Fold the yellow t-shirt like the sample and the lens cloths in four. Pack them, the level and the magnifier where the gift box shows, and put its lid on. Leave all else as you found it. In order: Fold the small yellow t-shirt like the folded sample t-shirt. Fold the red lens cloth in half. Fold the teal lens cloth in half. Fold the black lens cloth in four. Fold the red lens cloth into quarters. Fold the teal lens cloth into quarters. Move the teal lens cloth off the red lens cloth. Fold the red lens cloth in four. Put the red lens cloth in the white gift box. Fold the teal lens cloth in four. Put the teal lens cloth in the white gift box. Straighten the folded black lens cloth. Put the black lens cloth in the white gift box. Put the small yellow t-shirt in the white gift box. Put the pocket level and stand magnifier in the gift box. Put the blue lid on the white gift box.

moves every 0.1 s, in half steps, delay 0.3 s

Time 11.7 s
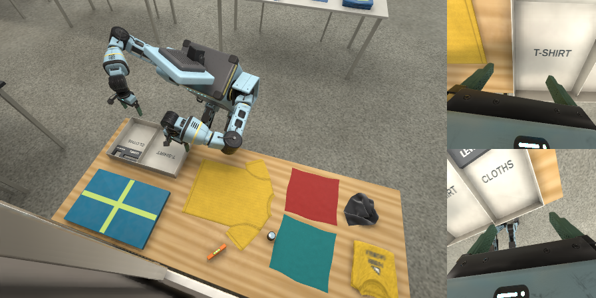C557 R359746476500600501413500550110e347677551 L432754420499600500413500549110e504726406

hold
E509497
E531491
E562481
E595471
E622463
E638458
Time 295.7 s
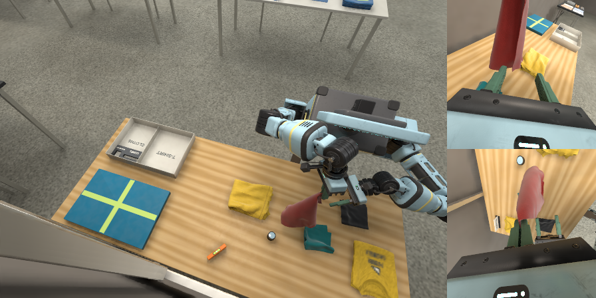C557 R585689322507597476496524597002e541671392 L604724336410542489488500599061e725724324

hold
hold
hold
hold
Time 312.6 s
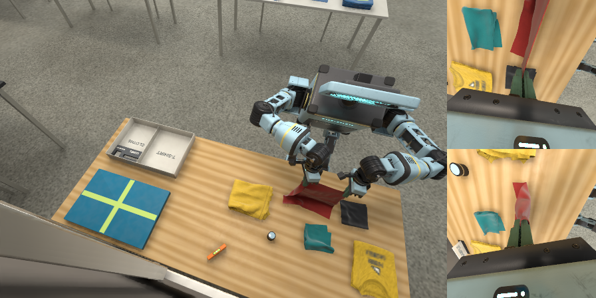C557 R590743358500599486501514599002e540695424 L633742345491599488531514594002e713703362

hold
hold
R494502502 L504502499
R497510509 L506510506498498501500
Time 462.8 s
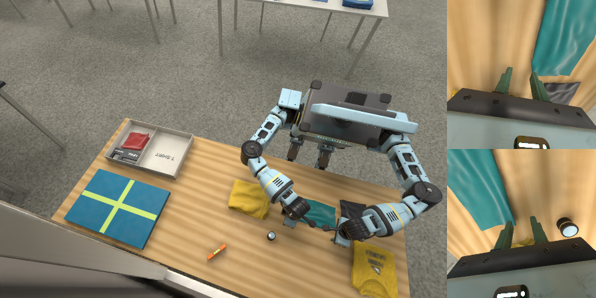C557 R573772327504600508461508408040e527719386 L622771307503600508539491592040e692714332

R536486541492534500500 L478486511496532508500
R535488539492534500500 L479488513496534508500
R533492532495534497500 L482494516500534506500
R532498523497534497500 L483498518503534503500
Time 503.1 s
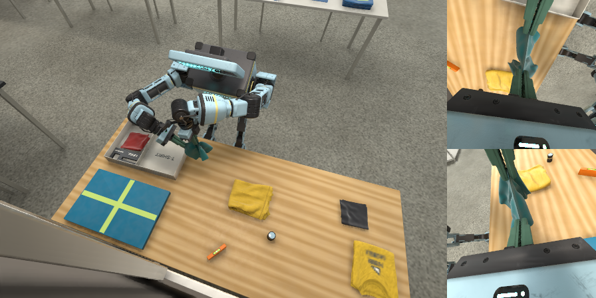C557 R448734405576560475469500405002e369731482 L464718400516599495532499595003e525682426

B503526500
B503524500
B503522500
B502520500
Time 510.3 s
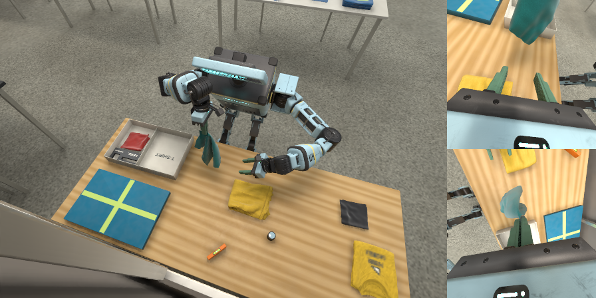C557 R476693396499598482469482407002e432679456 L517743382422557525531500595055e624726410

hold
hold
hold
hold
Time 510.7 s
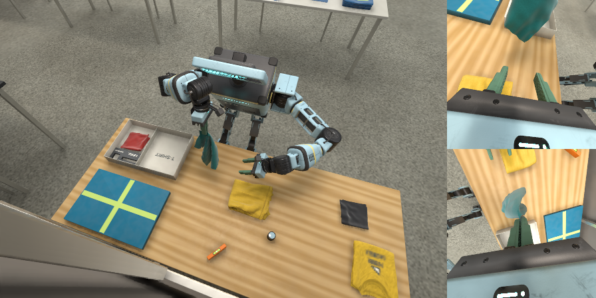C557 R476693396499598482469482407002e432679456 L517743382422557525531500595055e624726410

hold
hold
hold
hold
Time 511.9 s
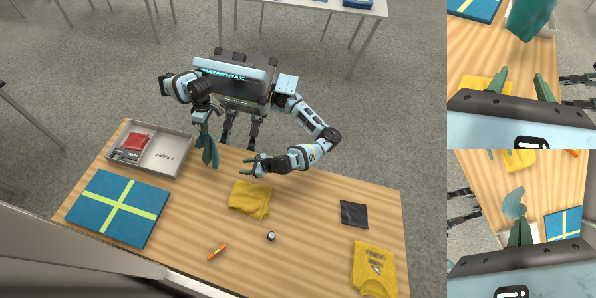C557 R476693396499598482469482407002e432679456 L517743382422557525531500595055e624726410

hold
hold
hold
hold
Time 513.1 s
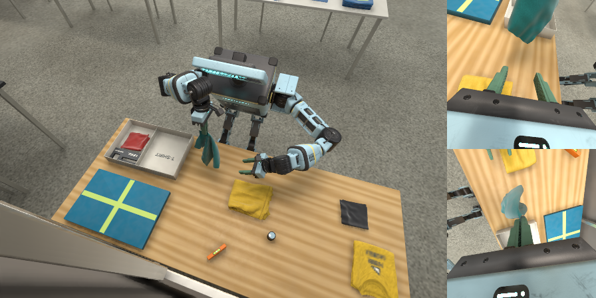C557 R476693396500598481467482407002e432679456 L517743382422557525531500595055e624726410

R499498498501538496500 L498490501501500502500
R499498498500536494500e504492505 L500490500501500502500
R497500499500536494500 L500490500501500502500
R497500499500538494500 L498490501501500502500
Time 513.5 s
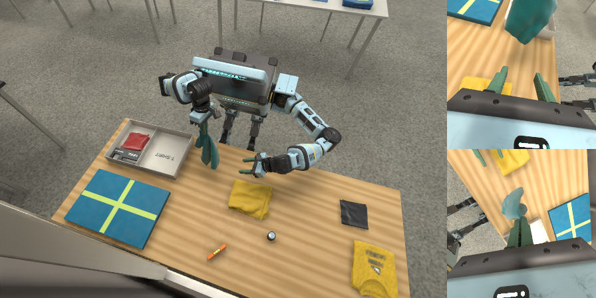C557 R476693395498598482446484418002e433678456 L517741382421556526531500595055e623726410

R499500498500536494500 L498490501501500504500
R499500498501536491500 L500490500
R499500498501536491500 L500490500501500502500
R499500498499536492500 L498490501501500502500
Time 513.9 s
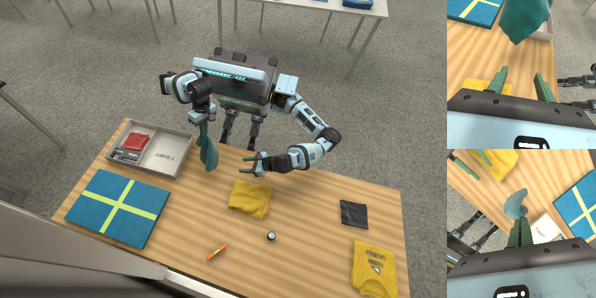C557 R475693395498598482426487434002e433677456 L517739382421555526531500595055e623726410

R499500498499536490500 L498490501501500502500
R499500498499536490500e494494506 L498488501501500502500
R499500498501536491500 L498490501501500502500
R499498498501536491500 L500490500501500504500e503492501
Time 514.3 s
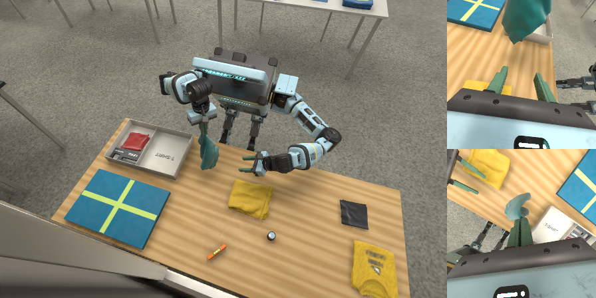C557 R475693394500598482410492456002e433678456 L517737382420553526531500595055e623726410

R499500498501536489500 L500490500
R499500498499536490500 L499490498501500502500
R499500498501536491500 L498490501501500502500
R499500498501536491500 L498490501501500502500
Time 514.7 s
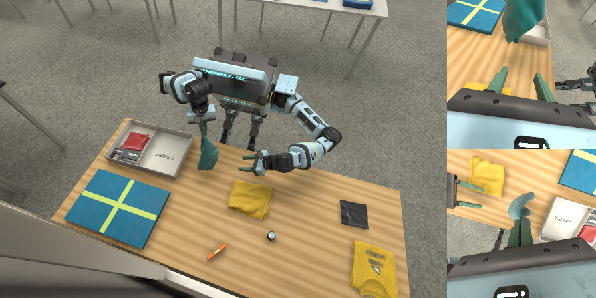C557 R475693394502598482402499483002e432677457 L516735382419551527531500595055e623725410

R499500498501536491500 L500490500501500502500
R499500498501534491500 L500490500501500504500
R499500496501536491500 L498490501
R499500496501536491500e499492504 L497490499
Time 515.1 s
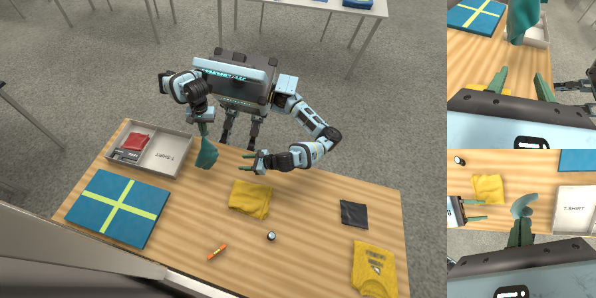C557 R475693394504598481401506510002e431677457 L516732382418550527531500595055e623724410

R499500498502536493500 L498488501501500502500
R499498498502536493500 L500490500
R499500498502536493500 L500490500501500502500
R499500498502536493500 L498490501501500504500
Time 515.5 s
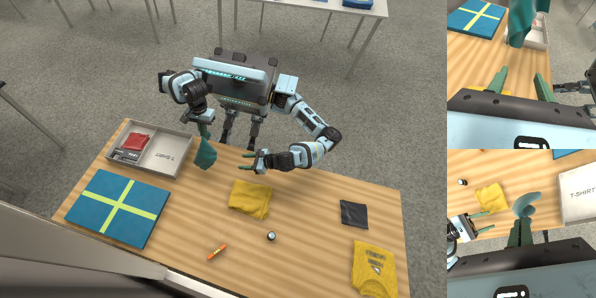C557 R475693393505598480409512540002e431676458 L516730382417548527531500595055e623724409

R499500498502536493500 L498490501
R499500498502536493500 L500490500501500502500
R499500498502536493500 L500488500501500502500
R499500498503536491500e502492506 L498490501501500502500
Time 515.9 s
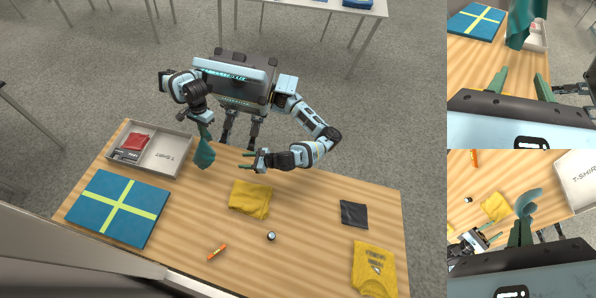C557 R474693393504598480422516561002e431676458 L516728382416547528531500595055e623724409

R499500498503536491500 L498490501501500502500
R499498498502536493500 L498490501501500504500
R499500498502538493500 L498490501
R499500498502538493500 L500490500501500502500
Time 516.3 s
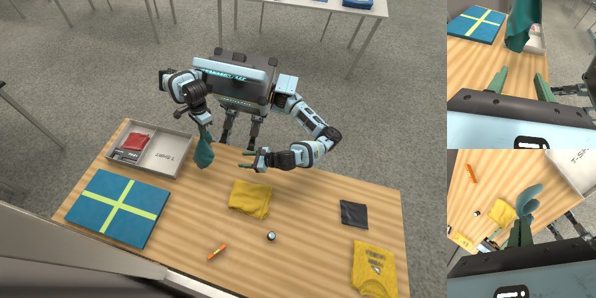C557 R474693392505598481446519582002e432674459 L515725382415545528531500595055e623724409

R499500498502536493500 L500490500501500502500
R499500498502536493500 L498490501501500502500
R499500498502536493500 L498490501501500502500
R499500498502536493500 L500488500501500502500
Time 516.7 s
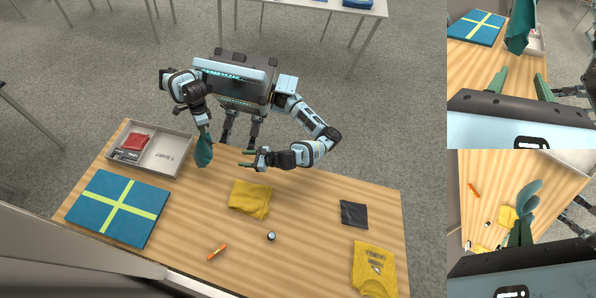C557 R474693392505598480469520593002e432674459 L515723383415544528531500595055e623724409

R501500497504536492500 L500488500501500504500
R501500497502534493500e503492503 L498490501
R499500498501528496500 L498494501
R498498501501520496500 L498494501
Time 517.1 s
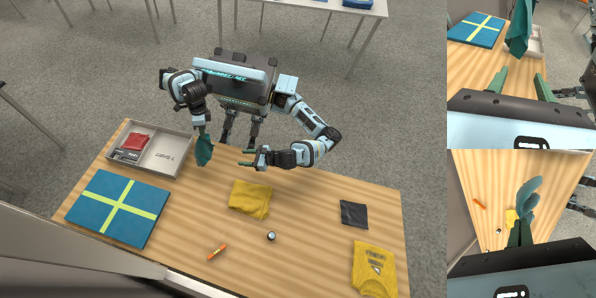C557 R474693391504598480497520598002e432674460 L515721383414542528531500595055e622723409

R500500500501512497500
hold
R500500500500500500500
hold
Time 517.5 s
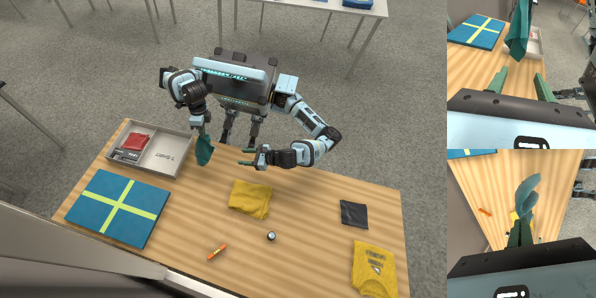C557 R474693391504598480517519597002e433673460 L515719383413541528531500595055e622723409

L500500500
hold
hold
hold
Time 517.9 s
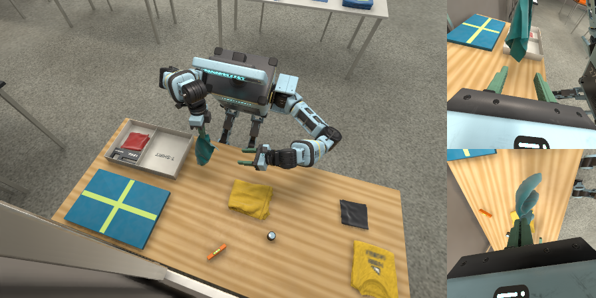C557 R474693391505598480517519597002e433673460 L515719383413541528531500595055e622723409

hold
hold
hold
hold
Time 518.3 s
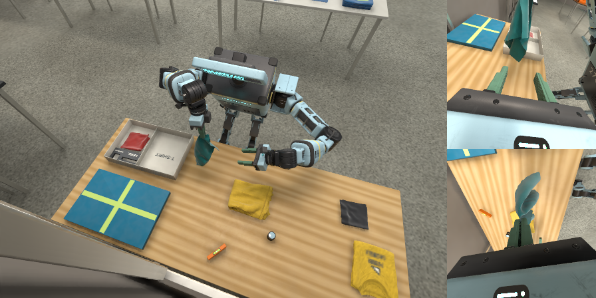C557 R474693391505598480517519597002e433673460 L515719383413541529531500595055e622723409

L488494502501500502500
L474488504501500502503
L460482507501500502500e474488485
L452476507501500504495e467484482
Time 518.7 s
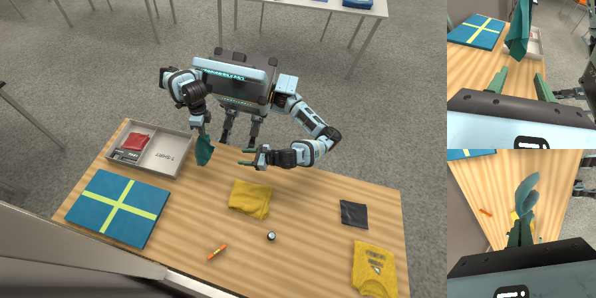C557 R474693391504598480517519597002e433673460 L515719383413541528531500595055e622723409

L446474509501500504500e462486481
L447474511501500504500e463488483
L445480512e461488483
L447490511501500502500e461494485
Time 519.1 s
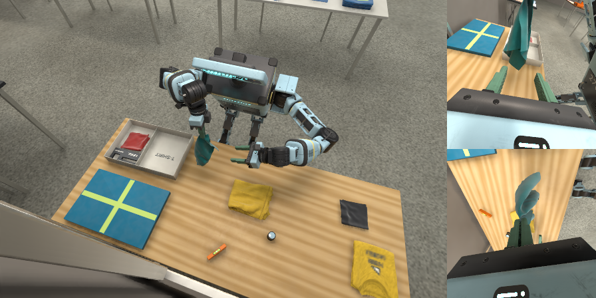C557 R474693391504598480517519597002e433673460 L505715384413539529532500595053e617721406

L446504514e467498488
L448516515501500502497e469500489
L458518514
L472512511
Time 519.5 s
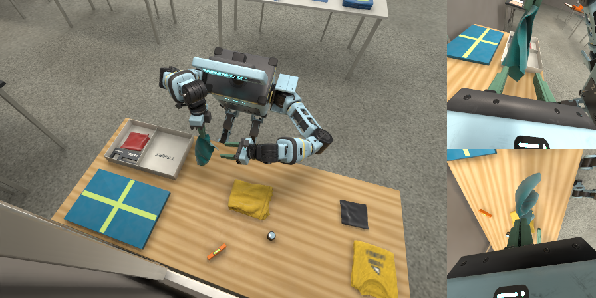C557 R474693391504598480517519597002e433673460 L493711387412537530532500595053e608719402

L485508507
hold
hold
hold
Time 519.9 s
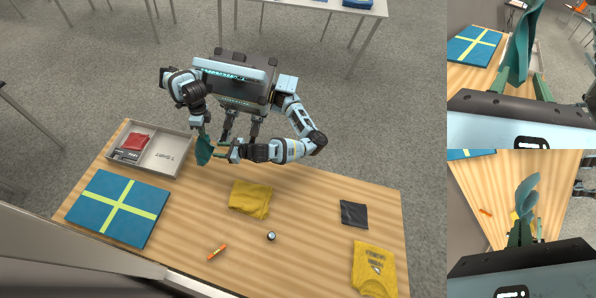C557 R474693391504598480517519597002e433673460 L485715390412537530532499595050e602719400

hold
hold
hold
hold
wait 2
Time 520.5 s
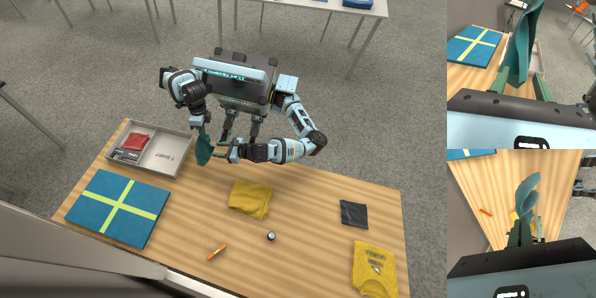C557 R474693391504598480517519597002e433673460 L485715390412537530532499595050e602719400

L502500499500500500483
L504500501500500500460
L504500501500500500460
L502500499500500500470
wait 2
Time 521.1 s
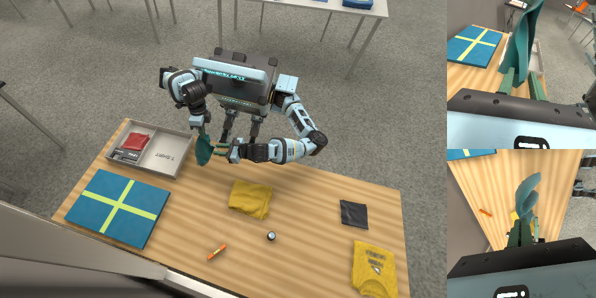C557 R474693391505598480517519597002e433673460 L486715390412537530532499595023e602719400

hold
hold
hold
hold
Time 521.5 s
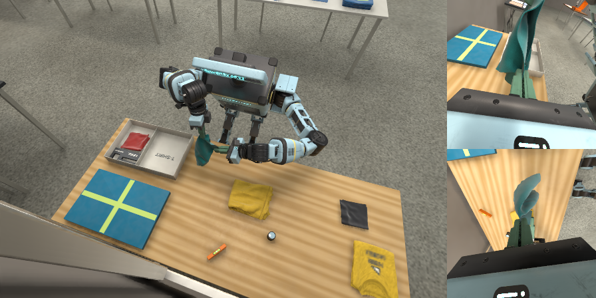C557 R474693391505598480517519597002e433673460 L486715390412537530532499595002e603719400

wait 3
R498504501 L502492499496500493500
R496508501499498498500 L508482497491498486500
R493510504499498496500 L512474498488498477500
R491512505499498496500 L516468497486498469500
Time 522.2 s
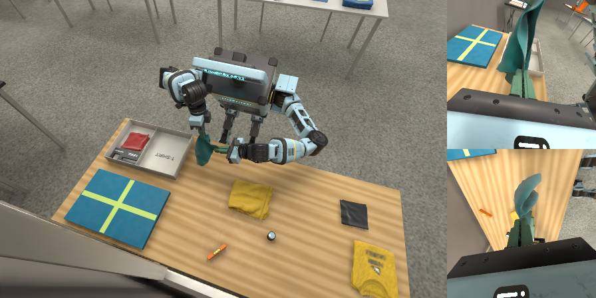C557 R474693391504598480517519597002e433673460 L486715390412537530532499595002e603719400

R491514505499498496500 L519464494482498466500
R489514506498498494500 L519464494483500468500e474426511
R489516506498496494500 L519462494483500468500
R491514505499496496515 L519462494483498468500
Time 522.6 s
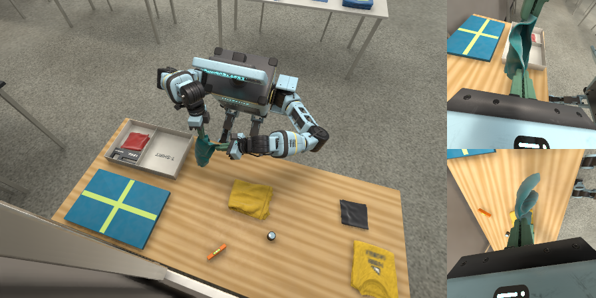C557 R472696392507598480516519597002e428675461 L489708389421556524531503595002e599705401

R491512503497494497510 L519462494481496468500
R492510503497488497523 L518460496479496469500
R491508503497484499500 L514460498479496469500
R487504504496480499519 L512464498480496473500
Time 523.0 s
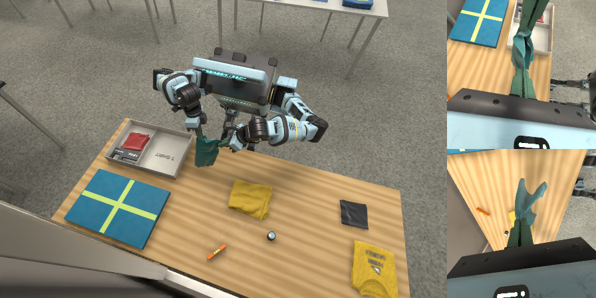C557 R470699393511597478514520597012e422677462 L493700388436576515531508595002e592691405

R475494508494474500500e475504514 L508476499484496478500
R465486514494468502504e473502520 L504490501491498484500
R463486516494464502500 L499496503494498487500
R466492513494464502500 L499496503494498489500
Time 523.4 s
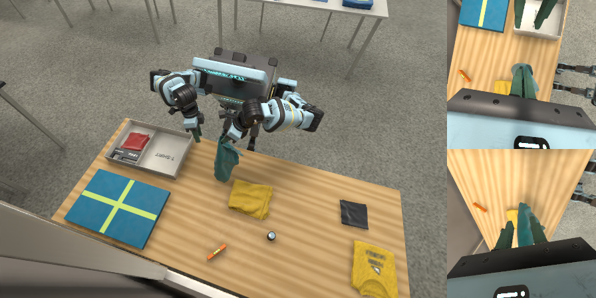C557 R468700393514596477503522597035e419679463 L496693388452588502531515594002e587682408

R476504510492466503500 L497498503495498491500
R484514508491466503504 L498498501496498493500
R487518506491466503500 L498498501496500495500
R488518508491464503500 L497500503497500497500
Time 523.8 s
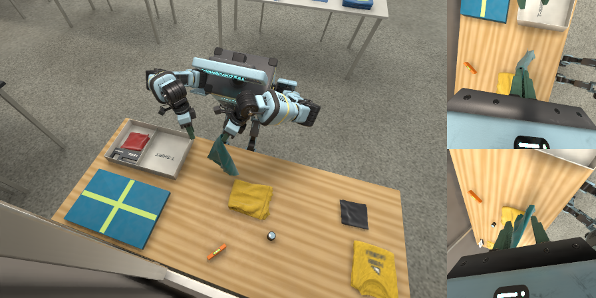C557 R460698397520595478474527593039e411682467 L496691388463593495531517593002e581677411

R486520509491464503500 L497500503497498497500
R486518509492466501503e477516512 L496498501496498495500
R488518508492466501500 L496498501496500495500
R487518506491466503500 L497500503496500495500
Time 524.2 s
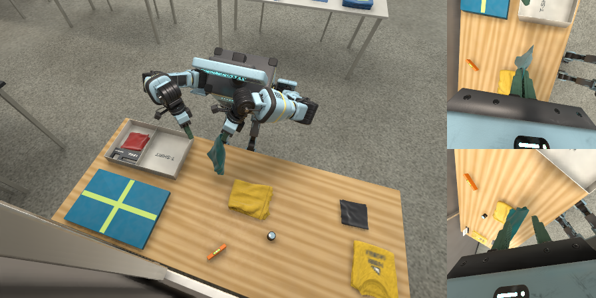C557 R457702399524594477450532580043e406687469 L495691389466594492531519593002e580676412

R487520506491464503500 L497500503496498495500
R488518508490466501504 L496498501498498494500
R486518509490466501500 L496498501498500494500
R488516508492468503500 L497498503496500495500
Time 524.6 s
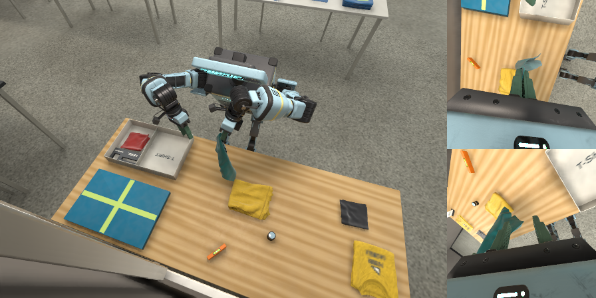C557 R455706400528593477433536565046e402690470 L495691389469595490531520593002e578674412

R493510504496480501500
hold
hold
hold
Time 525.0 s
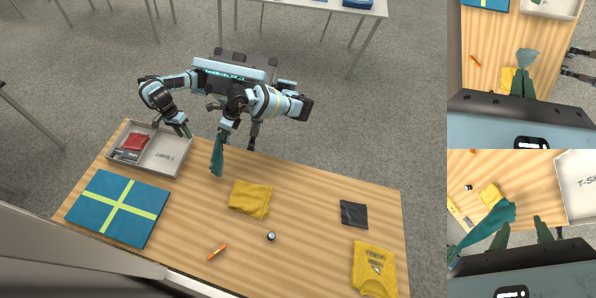C557 R452709402532592479418539542050e399695472 L494691389473596488531520593002e575673414

hold
hold
hold
hold
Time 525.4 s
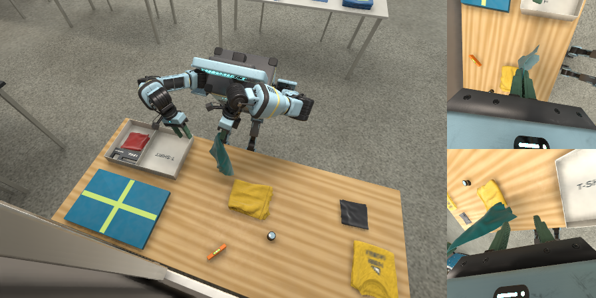C557 R452710402533592479417539540050e398696472 L494690390474596487531521593002e575673414

hold
R501512502492486501500 L497502499500498500500
R499524503483474499500 L496502499499498498500
R494528502481470500500 L494502502499500496500
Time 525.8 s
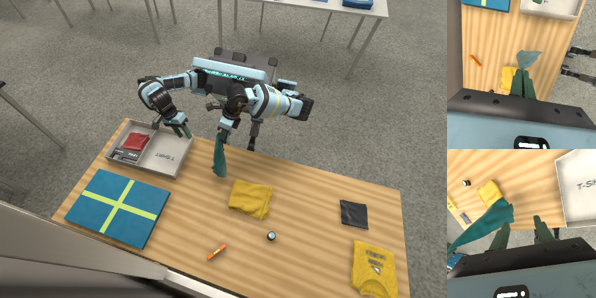C557 R452710402533592479417539540050e398696472 L494690390474596487531521593002e575673414

R494526502483468499504 L494500502499500496500
R498524501483468499500e484522514
R498526501483468499497 L498500501499498498500
R497526503483468499500
